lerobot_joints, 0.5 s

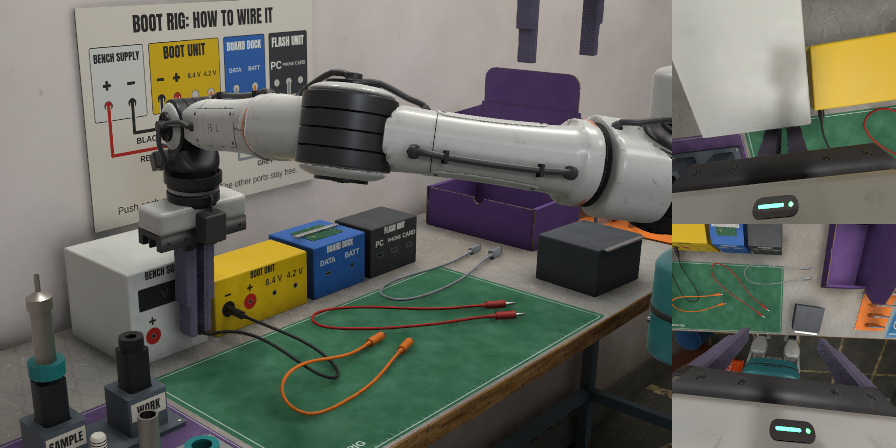R joints 152 7 -114 73 -29 99 -123, 372 -18 362, 0 0 -100, 0 -100 0, 128. L joints 110 59 -120 69 103 -79 13, 533 483 42, 6 1 -100, 10 -99 0, 9. Torso joints 282. Base. Camera -362 991 485, 74 -61 -29, -64 -77 -1
{"right_j1.pos": 151.6, "right_j2.pos": 6.7, "right_j3.pos": -114.5, "right_j4.pos": 72.9, "right_j5.pos": -28.8, "right_j6.pos": 99.1, "right_j7.pos": -122.8, "right_grip.pos": 100, "left_j1.pos": 109.7, "left_j2.pos": 58.7, "left_j3.pos": -119.5, "left_j4.pos": 69.0, "left_j5.pos": 103.1, "left_j6.pos": -78.6, "left_j7.pos": 12.8, "left_grip.pos": 7, "t1.pos": 282.3, "forward.pos": 0.0, "left.pos": 0.0, "turn_left.pos": 0.0}

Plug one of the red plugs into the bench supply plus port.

{"right_j1.pos": 151.6, "right_j2.pos": 6.7, "right_j3.pos": -114.5, "right_j4.pos": 72.8, "right_j5.pos": -28.8, "right_j6.pos": 99.1, "right_j7.pos": -122.8, "right_grip.pos": 100, "left_j1.pos": 109.8, "left_j2.pos": 59.1, "left_j3.pos": -119.5, "left_j4.pos": 69.6, "left_j5.pos": 102.9, "left_j6.pos": -78.6, "left_j7.pos": 13.1, "left_grip.pos": 17, "t1.pos": 282.3, "forward.pos": 0.0, "left.pos": 0.0, "turn_left.pos": 0.0}
